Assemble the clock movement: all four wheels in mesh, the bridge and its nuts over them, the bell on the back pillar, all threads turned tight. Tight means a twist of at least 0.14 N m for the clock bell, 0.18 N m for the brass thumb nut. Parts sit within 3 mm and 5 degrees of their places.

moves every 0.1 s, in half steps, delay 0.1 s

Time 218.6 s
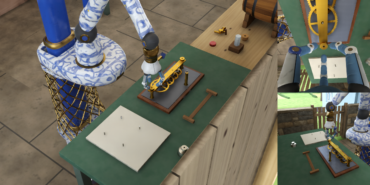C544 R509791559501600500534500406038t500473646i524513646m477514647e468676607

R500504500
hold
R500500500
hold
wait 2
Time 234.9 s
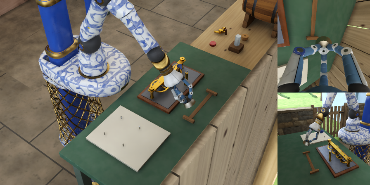C544 R547786532553580471542446427019t500482646i515509647m485509647e465674574

R508486541507492509500
R509484543508492512500
R509484545507492514500e511502559
R506484546508492517500e504502541
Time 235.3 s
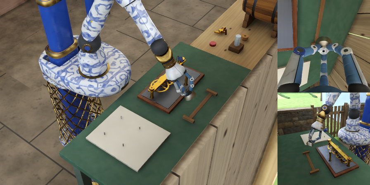C544 R549782542548585479550454427019t500482646i515509647m485509647e470674590

R509480559510490522500e509504545
R513476575514488528500
R514474583513488530500
R513474584512488532500
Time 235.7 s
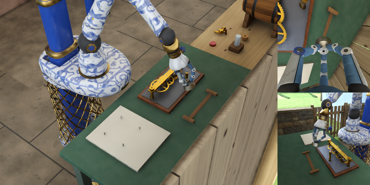C544 R550779554536593488561467428019t500482646i515509647m485509647e471674597

R514478587510488533500
R515484585511490531500
R514502574510490528500
R511520559507490525500
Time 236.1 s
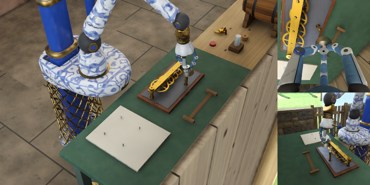C544 R552774574511599498573491432019t500482646i515509647m485509647e479679606

R507536534504494517500
R502542512
R500532500501498503500
R500518500
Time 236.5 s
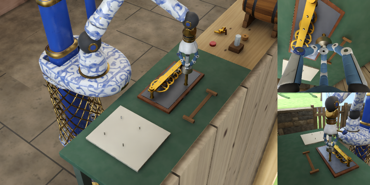C544 R553782581500600500576500435019t500482646i515509647m485509647e485684607

hold
R500502500
hold
hold
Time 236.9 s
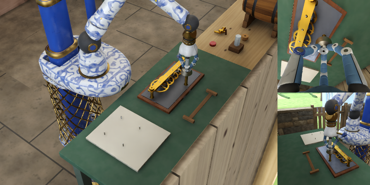C544 R553783581500600500576500435019t500482646i515509647m485509647e486684607

Rt500514493i484493491m516492491
hold
hold
R500502500
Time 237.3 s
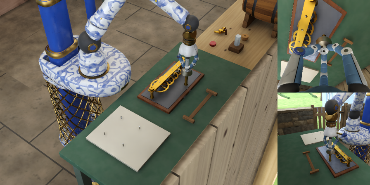C544 R553783581500600500576500435019t500483646i515510647m485510647e486684607

R501506498
R501508498
R501510498
R500510500e505506509
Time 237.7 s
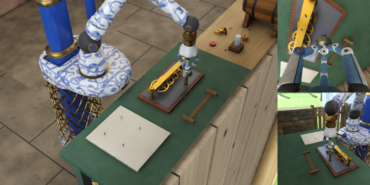C544 R553785580500600500576500435019t500483646i515510647m485510647e487685607

R500510500
R499510502
R500510500
R500510500
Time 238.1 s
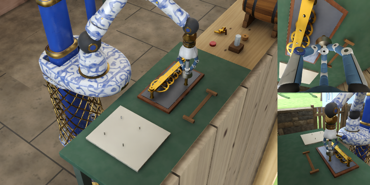C544 R553787581500600500576500435019t500483646i515510647m485510647e488686608

R500508500
hold
Rt500513494i484493492
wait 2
R500502500500522500500t500515493i481491490m519489489
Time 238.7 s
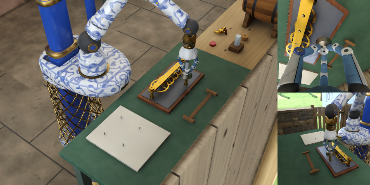C544 R553789581500600500576500435019t500482646i515510646m485510646e488686608

R501502498500548500500t500516491i479490488m521488487
R501504498500576500500t500517491i478490488
R501504498500598500500i478491488
R499504497500608500500
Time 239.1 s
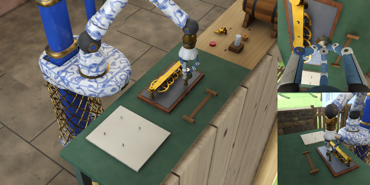C544 R553789581500600500543500410019t500483646i515509646m486510646e489688612

R499504497500610500500e510520537
R499504497500610500500
R499504497500610500500
R499504497500608500500
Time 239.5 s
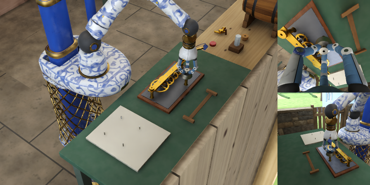C544 R553789581500600500464500407019t500483646i515509646m486510646e491692619

R499504497500610500500
R499504497500610500500e512532533
R499504497500610500500i478492489m520488488
R499504497499610502500
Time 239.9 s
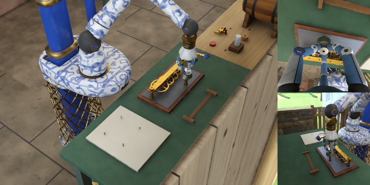C544 R553789581500600500407500462019t500483646i515509646m485510646e493698626

R497504497500602500500
R497504497500564500500
hold
hold
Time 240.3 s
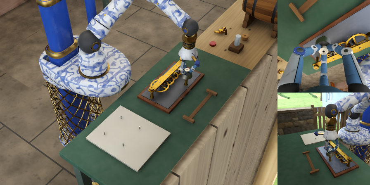C544 R553789581500600500402500520019t500483646i514510646m485510646e494701629

hold
R499504497500498500500t500509496i489496495m511494495
R498502499500492500500t500501500i499500500m501500500
R497500501500472500500t500499500i501500500m499500500
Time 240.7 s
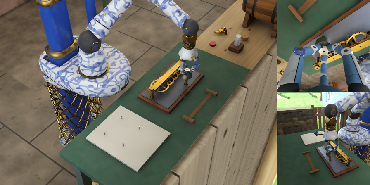C544 R553788581500600501402500517021t500482646i515510646m484510647e494701629

R497498501500448500500t500498500i501500500m499501500e495490496
R497498501500424500500t500498499i502501499m499502499
R499498502500406500500t500498499m499502499
R500498500500398500500t500496500i506502500m496502500
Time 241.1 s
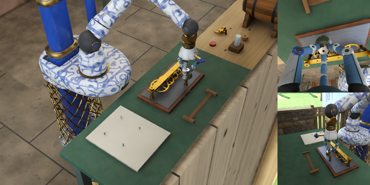C544 R553788581500600500407500464026t500478646i517512646m482511646e492697626

R500498500500396500500t500495500
R500498500500394500500t500497501
R500498500500396500500i502500500e492480473
R500498500500396500500m499500500
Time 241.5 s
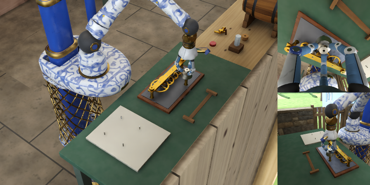C544 R553788581500600500451500413034t500474646i522513647m479512647e491693620

R500500500500396500500
R500500500502396501500
R500498500502396501500e495486472
R500498500500396500500
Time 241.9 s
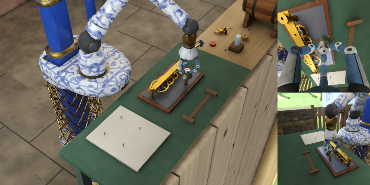C544 R553788581499600500537500407035t500474647i522513646m478512647e489688612

R500500500501396498500
R501500498502396501500
R500498500500396500500e496492474
R499500502500396500500
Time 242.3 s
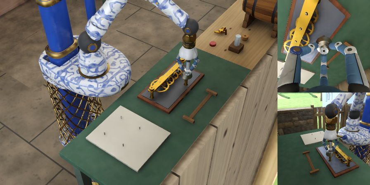C544 R553788581500600500592500461035t500474647i522513646m478512647e487685606

R499500502500396500500
R501500498500394500500
R501498498500396500500
R500498500500396500500e498496480
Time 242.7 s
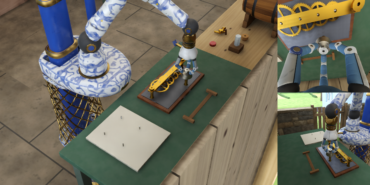C544 R553788581500600500593500538035t500474647i522513646m478512647e486683600

R500500500500396500500
R499500502500396500500
R500498500500396500500
R500498500500396500500
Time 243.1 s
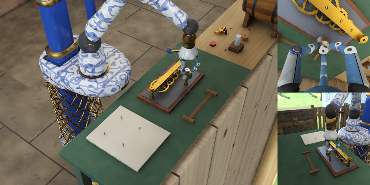C544 R553788581500600500539500592035t500474647i522513646m478512647e485682595

R500500500500396500500
R500500500500396500500e499498482
R500500500500396500500
R499500502500396500500
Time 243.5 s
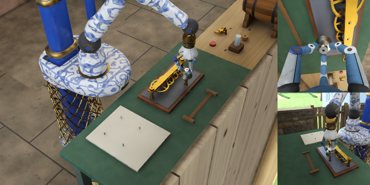C544 R553788581500600500461500592035t500474647i522513646m478512647e485682590

R500500500500396500500
R500498500500396500500
R500498500500402500500
R500500500500440500500
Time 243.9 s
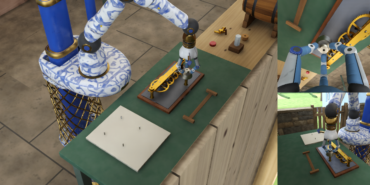C544 R553788581500600500412500548035t500474647i522513646m478512647e484682585

R500500500500478500500
hold
hold
R498500499501502498500t500503500i498499500m502499500
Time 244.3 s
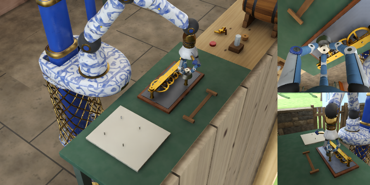C544 R553788581500600500405500530035t500474647i522513646m478512647e484682583

R496502498501504498500t500505500i496498500m504498500
R496502498500504500500t500505500m504498500
R498500499500504500500t500505500i496498500m504498500
R500500500500506500500t500503500i496498500m504497500
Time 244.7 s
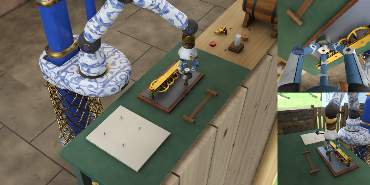C544 R553788580500600500406500533026t500479647i519511646m482510647e484682583

R500500500500512500500t500500499i496498500m504497500e502502512
R499500502500526500500t500500499i498499500m504497500
R498500499500544500500t500506498i496497498m504498498
R499500497500570500500t500513495i487493493m511493493
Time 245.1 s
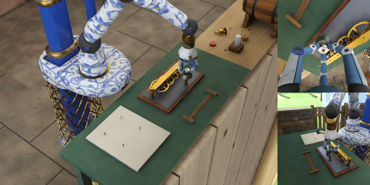C544 R553789581501600500414500551022t500479647i517510647m485509647e484682586

R500500500499590502500t500518492i482489489m517489489
R500498500499598502500t500519491i481489488m519487487
R500498500500604500500i481489488m519486487
R498498499500604500500
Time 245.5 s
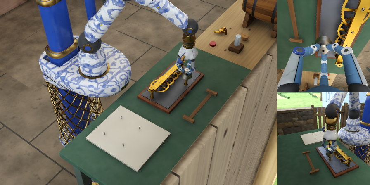C544 R553789581500600500469500595019t500481646i515509646m486510646e485682590

R498498499500606500500m518485487e503500528
R498498499500606500500
R498498499500606500500
R498498499502604501500
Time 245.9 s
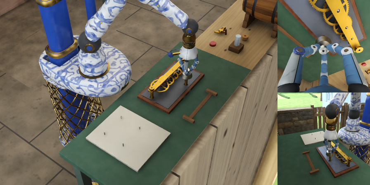C544 R553789581500600499547500588019t500481646i515509646m486510646e486683595

R498498499502604501500m518483487e503504528
R497498501500604500500
R497498501500604500500
R497498501500604500500
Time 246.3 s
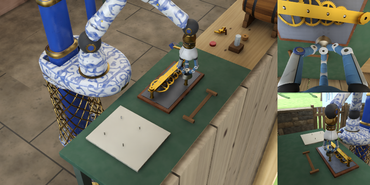C544 R553789580500600500595500530019t500482646i515509646m485508646e487684601

R497498501500606500500
R497498501500604500500
R497498501500606500500e505512533
R497498501500606500500
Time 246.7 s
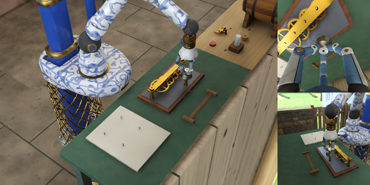C544 R553789580500600500588500452019t500482646i515509646m485508646e488686607

R499498502500606500500
R497498501500604500500
R499498502500606500500m520487487
R499498502500604500500e507516534
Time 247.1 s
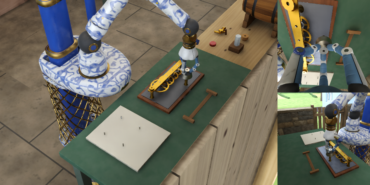C544 R553789581499600500527500404019t500482646i515509646m485508646e489688613

R499498502500604500500
R499500502500606500500
R499498502498606499500
R499498502498604499500e506522535
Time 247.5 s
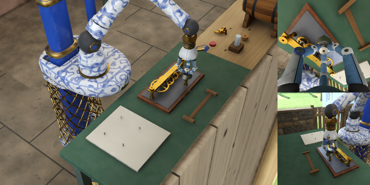C544 R553788581500600500451500413019t500482646i515509646m485508646e491692619

R499498502500604500500
R500498500500606500500
R498498499498604499500
R498498499498606499500e507530534
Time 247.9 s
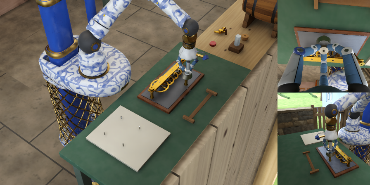C544 R553788581500600500403500474019t500482646i516509646m485508646e492697626

R498498499500598500500
R498498499500560500500
R498498499500520500500
hold
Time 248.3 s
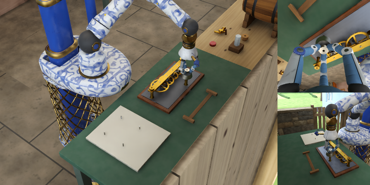C544 R553788581501600500402501521019t500482646i516509646m486508646e493701630

hold
R498498499500496500500t500509496i490494495m510493494
R498498499500490500500t500499500i499500500m501500500
R500498500499472502500i501500500m499500500
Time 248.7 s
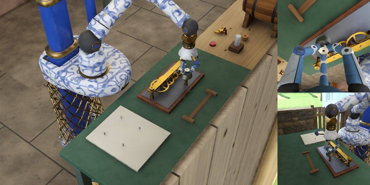C544 R553788581501600500402501518020t500481647i516509646m485508646e493701630

R500498500499450502500t500499500i501501500m499501500
R500500500500424500500t500499499i502500499m499501499
R500500500501404498500t500498499i502500499m499502499e493476477
R500498500500396500500t500496500i505502500m495503500
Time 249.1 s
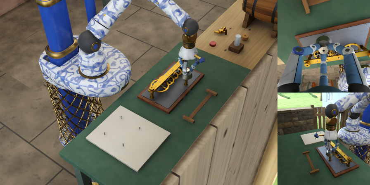C544 R553788581500600500404500473025t500479646i518510646m483509646e493698627

R500498500500396500500m495503501
R500500500502396501500i503502501
R498500499502396501500t500499500i500501500
R500498500500396500500m499501500e492482473
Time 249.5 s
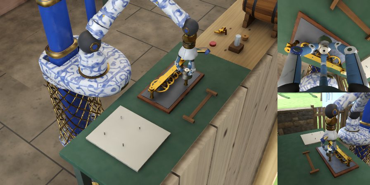C544 R553789581500600500451500413034t500475647i522512646m479512647e491693620

R500498500500396500500
R500500500500396500500
R501500498501396498500
R500498500500394500500e494486473
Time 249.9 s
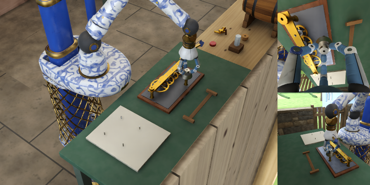C544 R553789581500600500527500404034t500475646i522513646m478513647e489689614

R500498500500396500500
R500500500502396501500
R501500498502396501500
R500498500500396500500
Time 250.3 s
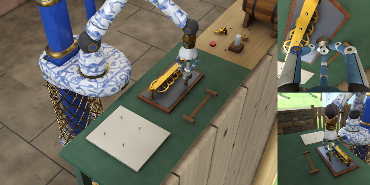C544 R553789581500600500592500461034t500475646i522513646m478513647e488685605

R499498502500398500500e494492480
R499500502500396500500
R500500500500396500500
R500498500500396500500
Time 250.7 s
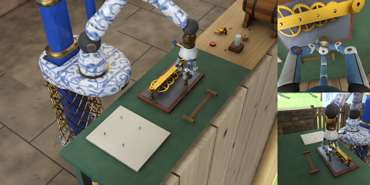C544 R553788581500600500593500537034t500475646i522513646m478513647e486683600

R500500500500396500500
R500500500500394500500e496496479
R498500499500396500500
R497500501500396500500
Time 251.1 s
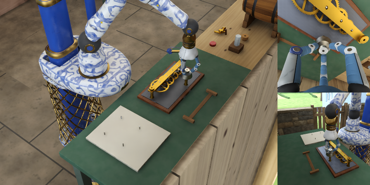C544 R553789581500600500539500592034t500475646i522513646m478513647e486682595

R500500500500396500500
R500500500500396500500
R500500500500396500500e497498481
R498500499500396500500
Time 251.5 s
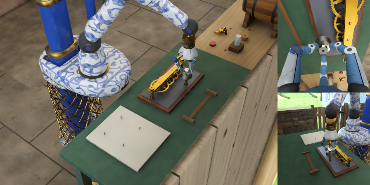C544 R553789581500600500471500596034t500475646i522513646m478513647e485682590

R498500499500396500500
R500498500500396500500
R500498500500404500500
R500500500500440500500
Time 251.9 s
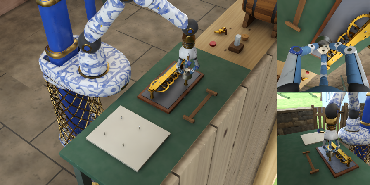C544 R553789581500600500408500540034t500475646i522513646m478513647e484682584

R500500500500478500500
hold
hold
R498500499501504498500t500502500i499499500m502499500
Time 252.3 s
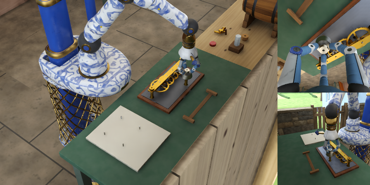C544 R553789581500600500405500530034t500475646i522513646m478513647e484682583

Rt500505500i497498500m504498500
R500500500500502500500m504498500
R500500500500504500500t500505500i497498500m504498500
R500500500500506500500t500499500i497498500m504497500
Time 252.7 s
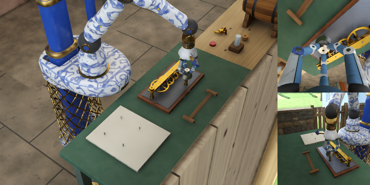C544 R553789581500600500406500533026t500479647i519511646m482511647e484682584

R498500499500512500500t500499500i497498500m504497500
R498500499500528500500i496498501m504497500
R500500500500544500500i496498500m501500500e503500519
R500500500500568500500t500504499i496498498m505498498
